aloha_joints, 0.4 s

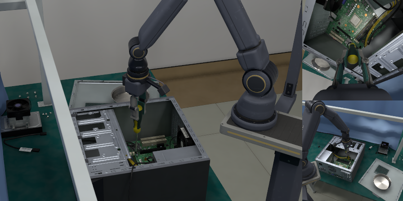R joints -1 26 18 122 -20 35 39, 446 84 198, 1 -6 -100, 9 99 -6, 25. Camera -169 1217 1068, 38 -75 -54, -88 -47 3
[-0.025, 0.456, 0.307, 2.127, -0.343, 0.613, 0.675, 0.27]

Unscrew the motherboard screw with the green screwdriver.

[0.007, 0.427, 0.313, 2.143, -0.328, 0.622, 0.638, 0.00]
